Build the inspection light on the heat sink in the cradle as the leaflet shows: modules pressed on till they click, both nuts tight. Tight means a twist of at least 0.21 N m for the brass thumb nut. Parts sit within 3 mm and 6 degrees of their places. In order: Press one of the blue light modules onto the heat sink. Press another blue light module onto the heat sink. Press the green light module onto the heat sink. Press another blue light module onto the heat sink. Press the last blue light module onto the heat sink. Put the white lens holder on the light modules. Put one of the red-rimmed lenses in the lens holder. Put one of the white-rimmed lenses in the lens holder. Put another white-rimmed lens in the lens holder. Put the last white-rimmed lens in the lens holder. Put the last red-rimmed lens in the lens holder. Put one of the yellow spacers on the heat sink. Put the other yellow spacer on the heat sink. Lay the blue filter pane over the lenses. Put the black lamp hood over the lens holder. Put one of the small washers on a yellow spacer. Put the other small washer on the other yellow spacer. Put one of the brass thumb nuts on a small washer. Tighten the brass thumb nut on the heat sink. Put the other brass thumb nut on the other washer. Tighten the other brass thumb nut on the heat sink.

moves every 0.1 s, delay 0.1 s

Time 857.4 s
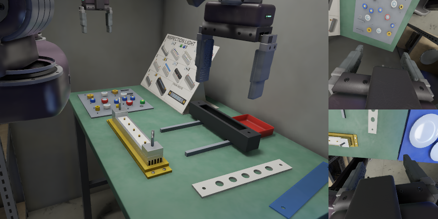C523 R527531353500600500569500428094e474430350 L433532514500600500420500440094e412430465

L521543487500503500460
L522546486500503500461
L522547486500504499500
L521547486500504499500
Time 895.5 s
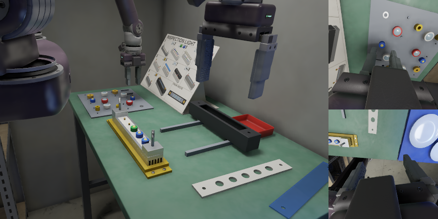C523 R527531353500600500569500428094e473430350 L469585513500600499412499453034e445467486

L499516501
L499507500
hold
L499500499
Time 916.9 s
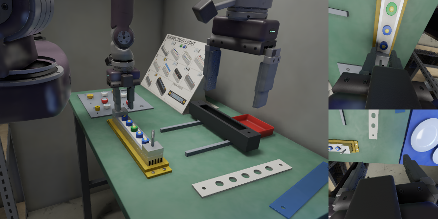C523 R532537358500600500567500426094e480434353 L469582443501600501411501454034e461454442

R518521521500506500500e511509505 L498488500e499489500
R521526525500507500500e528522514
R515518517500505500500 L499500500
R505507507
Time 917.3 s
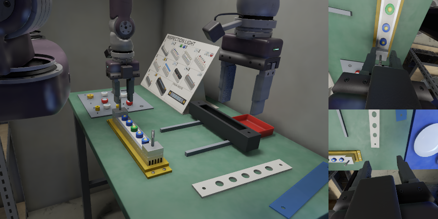C523 R539545366499600500561500421064e490441357 L469576443500600500411500454034e459449442

hold
hold
hold
hold
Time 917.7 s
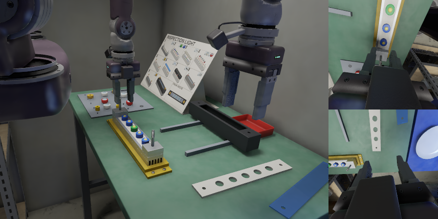C523 R541547368499600500559500420064e491442358 L469576443500600500411500454034e459449442

hold
hold
R502503503 L498492500500500500540
R506507508500501499500 L498484500500500500540
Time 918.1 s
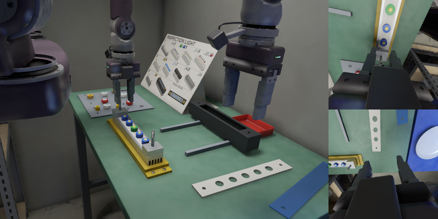C523 R541548368499600500559500420064e491442358 L469576444500600500411500454034e459449442

R513516516500504499500 L498471502501500500540
R520523523500506500500 L498459503501500500530
R524528527500508500500 L497450506
R524529528501509499500 L495448508
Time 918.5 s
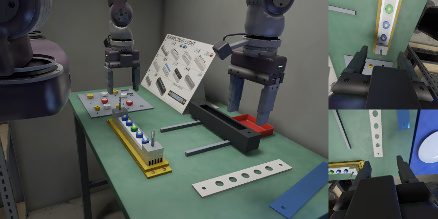C523 R547554374499600500555500417064e498449362 L469565444501600500411501454074e451439441

R521526525501508499500 L492449514500500501500
R517521520501507499500 L490452520
R511514514 L488462531
R507508509500503498500 L485473540
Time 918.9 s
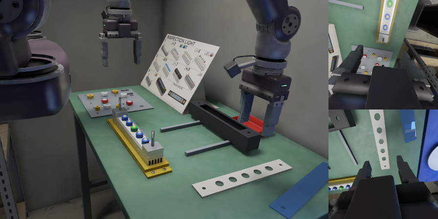C523 R556565384499600500546500411064e506462368 L467544449501600500411501454094e430427441

R503503505 L482486546
L482495548
L484499544
L486499536
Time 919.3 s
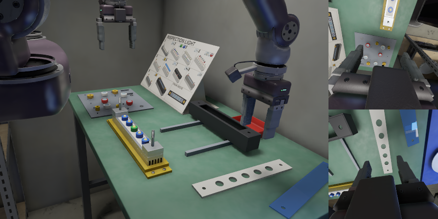C523 R558567386501600500543500410064e508465370 L461537467501600499411500454094e422424446

L490499525
L493499515
L496499507
hold
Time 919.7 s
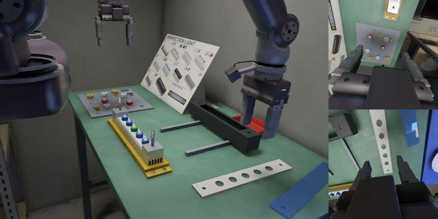C523 R558567386501600500543500410064e508464370 L457537479500600500411500454094e422425451

hold
hold
hold
R499507499
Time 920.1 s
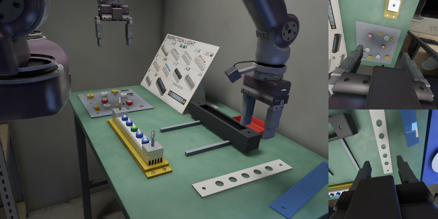C523 R558567386501600500543500410064e507464370 L457537479500600500411500454094e422425451

R499517499
R498531499
R498542499
R498548498
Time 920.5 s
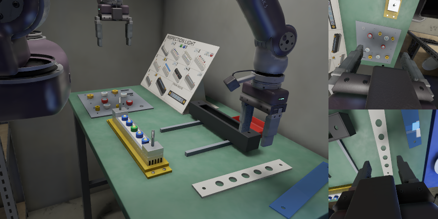C523 R558572386501600500543500410064e510469371 L457537479500600500411500454094e422425451

R498547498501500500500
R498539499
R499530499
R499520499
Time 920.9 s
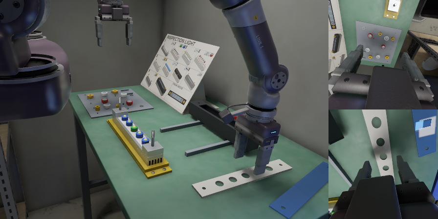C523 R558594386499600500543501410064e514484371 L457537479500600500411500454094e422425451

R498514499
R499509500
R500507500
R500504500
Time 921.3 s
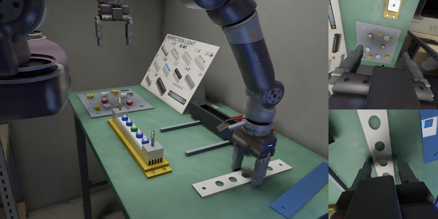C523 R557601386500600501543501410064e515490372 L457537479500600500411500454094e422425451

hold
hold
R499500500500500500460
R499500500500500500460
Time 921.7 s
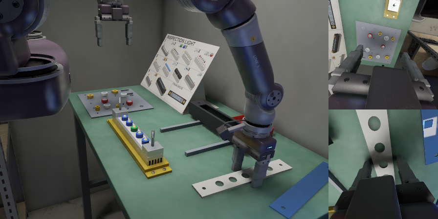C523 R558602386500600500543500410064e515491372 L457537479500600500411500454094e422425451

R499501500500500500460
R499501500501500500490
R499501500501500500490
R499501500501500500490
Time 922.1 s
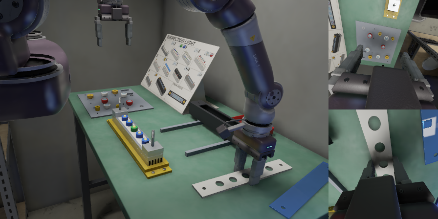C523 R558601386500600500543500410045e515491372 L457537479500600500411500454094e422425451

hold
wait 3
R499493500
R499483500
R500465499500500500500 L499499500
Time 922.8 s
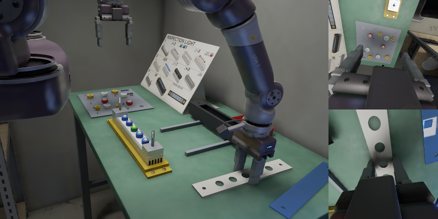C523 R557601386500600500543500410046e515490372 L457537479500600500411500454094e422425451

R499452499
R499446499500497501500
R497449500500492501500
R494456503500487501500
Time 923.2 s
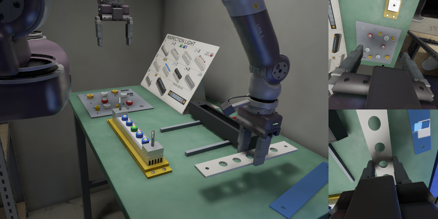C523 R558584386501600501545500411046e512476371 L457537479500600500411500454094e422425451

R490465507499483500500
R482476512499481500500
R475485516500481501500
R472492518500481501500
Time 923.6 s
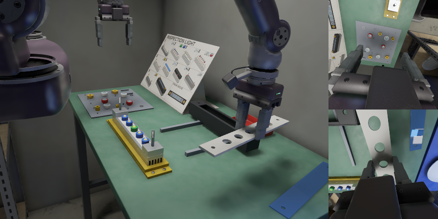C523 R554569389501600500564500423046e506464372 L457537479500600500411500454094e422425451

R471496519500481500500
R470498520500481500500
R470499520500481501500
R471499519500481501500
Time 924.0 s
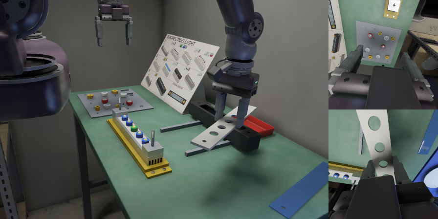C523 R542568397501600500582499443046e500458376 L457537480500600500411500454094e422425451

R471499519500481500500
R471499519501481500500
R470499519501481501500
R471499519500481501500
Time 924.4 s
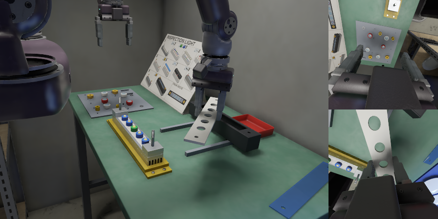C523 R530568405501600500595499468046e494455382 L457537480500600500411500454094e422425451

R471499518500481500500
R471498519500481500500
R470499519500481500500
R471499519500481501500
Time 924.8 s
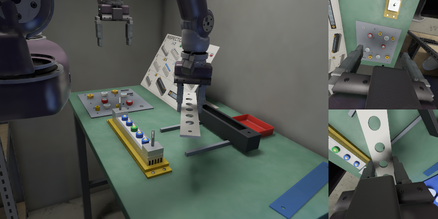C523 R518568413501600500600499496046e487453387 L457537480500600500411500454094e422425451

R471499519501481501500
R471499519501481501500
R472499518501482500500
R474499517500484500500
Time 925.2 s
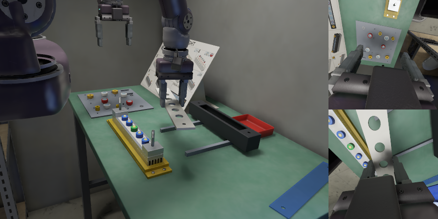C523 R508568421500600500598500520046e480452392 L457537480500600500411500454094e422425451

R477500515500486500500
R482501512500489501500
R486502508501493501500
R491503504501497500500
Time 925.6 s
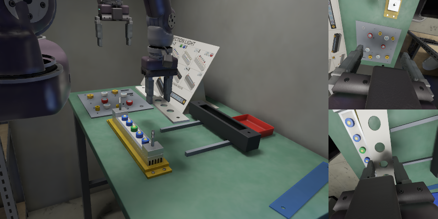C523 R497568429500600500590500543046e475453397 L457537480500600500411500454094e422425451

R495503502
R498502500
R500500499500500500500
hold
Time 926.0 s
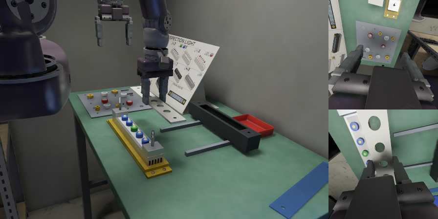C523 R495569430500600500589500546046e474453398 L457537480500600500411500454094e422425451

hold
R499499499
hold
R496499497
R490500494
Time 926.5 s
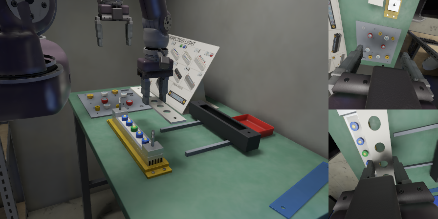C523 R495569430500600500589500546046e474453398 L457537480500600500411500454094e422425451

R480501490500499500500
R471502486500498500500
R469504485
R475505487
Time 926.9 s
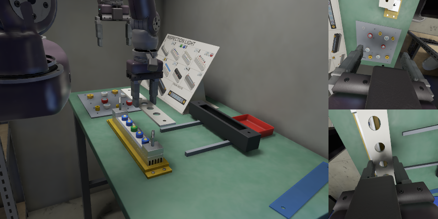C523 R486571426501600500588499547046e470452398 L457537480500600500411500454094e422425451

R485506492
R494507496
R498507498
R499506498
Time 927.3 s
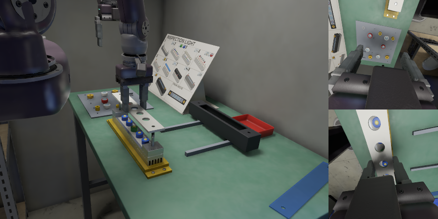C523 R480574424500600500588500547046e467452398 L457537480500600500411500454094e422425451

R499504499
R499501499
hold
hold
hold
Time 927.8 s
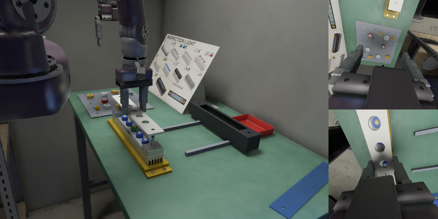C523 R480575424500600500588500547046e468454399 L457537480500600500411500454094e422425451

R500504499
R500509499
R500514499
R499516499
R499516499
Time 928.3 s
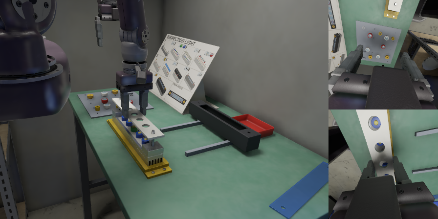C523 R480579424500600500588500547046e469457401 L457537480500600500411500454094e422425451

R499514499
R500510498
R500506499
R500503499
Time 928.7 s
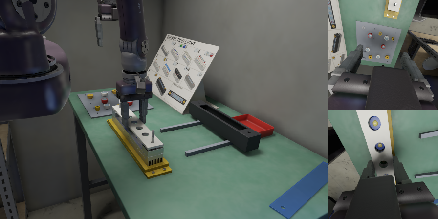C523 R480585424500600500588500547046e470462404 L457537480500600500411500454094e422425451

hold
hold
R499500499500500500517
hold
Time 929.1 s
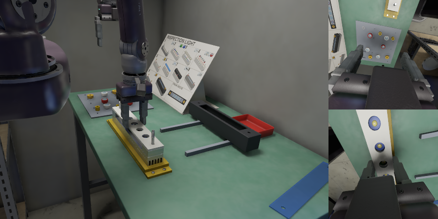C523 R480586424500600500588500547046e470462404 L457537480500600500411500454094e422425451

hold
hold
hold
hold
R500491499 L501506502
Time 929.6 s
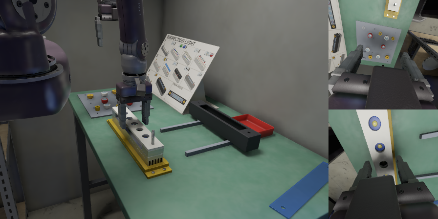C523 R480586424500600500588500547063e470463404 L457537480500600500411500454094e422425451

R500481499 L504515507
R500467499500504500500 L507528514
R500455498500509500500 L511538521500500500460
R501448498500513500500 L512544525500499500460
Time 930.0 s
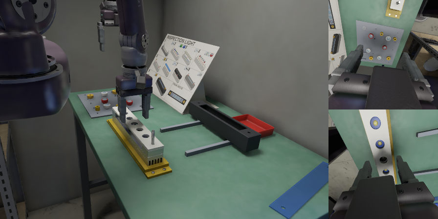C523 R480581424500600500588499547063e469456401 L458542482500600500411500454094e427429457

R501445497500515501500 L512547525501499500460
R502444494499517501500 L511549523501500499482
R504444492499517501500 L510550520501500499500
R507446488499517500500 L508551515
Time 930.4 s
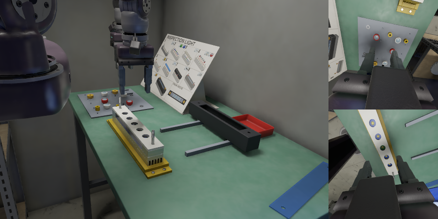C523 R481559423500600501596499529063e463440389 L463561492499600499411499454040e441443471

R510448484499517500500 L505551510
R516454476499517501500 L503546505
R522463468499517501531 L501538502
R528478460499517500500 L500526500
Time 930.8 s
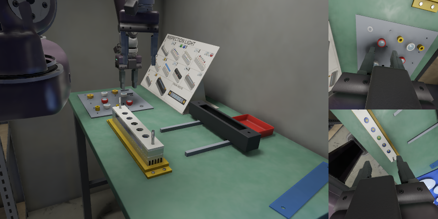C523 R485535417500600501600500502063e458430374 L466585498499600499411499454040e449461481

R532491456499517500500 L500516499501499499500
R533499454499517500500 L500507499
R533500453499517500500 L500502499501500500500
R533500453499517499500
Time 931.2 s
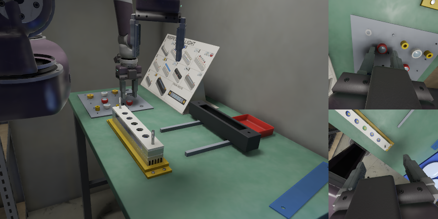C523 R498530400499600501598501478094e459427364 L466593498500600499412500453040e452468484

R533500453498517499500
R533500453498517499500
R533500453499517499500
R532500453499517499500
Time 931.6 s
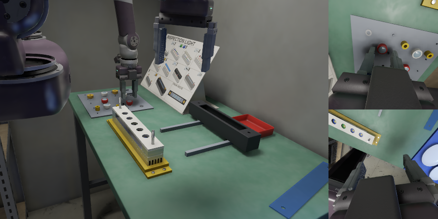C523 R512530381499600501589501455094e463427359 L466593498500600500412500453040e452468484

R532500455499517500500
R528500460499515500500
R523500467498512499500
R516500477498508499500 L499499500
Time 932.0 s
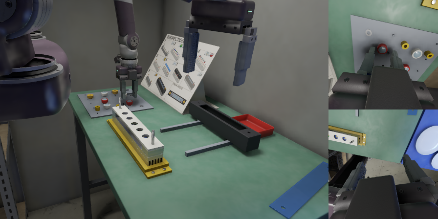C523 R524530363499600502577502436094e471429354 L466593498500600500412500453040e452468484

R509500485499505499500
hold
R500499497
hold
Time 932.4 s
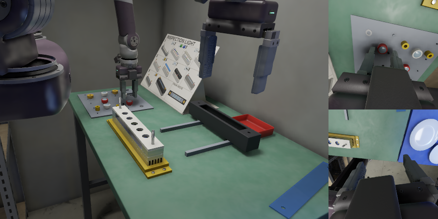C523 R529530356500600501571501430094e474430351 L466593498500600500412500453040e452468484

hold
hold
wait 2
L500499499
hold
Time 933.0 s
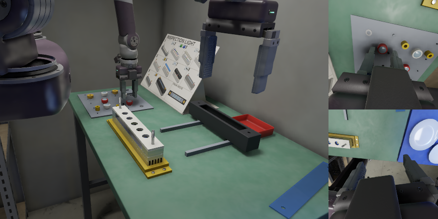C523 R529530356500600500571500430094e474430352 L466593498500600500412500453040e452468484

hold
hold
L499503500
L500507500
L500511500
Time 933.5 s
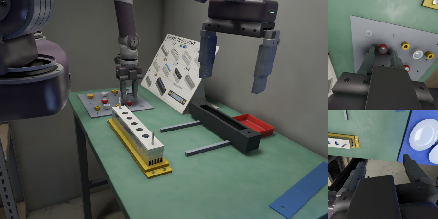C523 R529530356500600500571500430094e474430352 L466594498500600500412500453040e452468484

L500513500
L499510500
L499507500
hold
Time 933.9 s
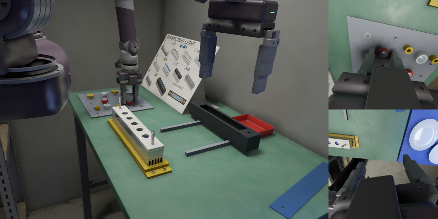C523 R529530356500600500571500430094e474430352 L467599498500600500412500453040e453473485

hold
hold
L499499499500500500460
hold
hold
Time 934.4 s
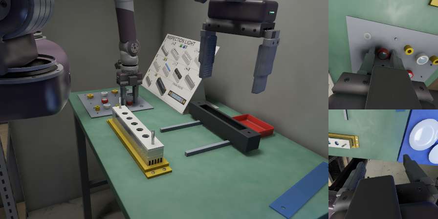C523 R529530356500600500571500430094e474430352 L467599498500600500412500453028e454474485

hold
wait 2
L500492500
L500482499
L499468498
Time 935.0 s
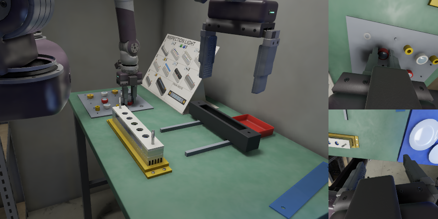C523 R529530356500600500571500430094e474430352 L467599498500600500412500453026e453473485

L499457495
L501451488
L504452479
L507460467
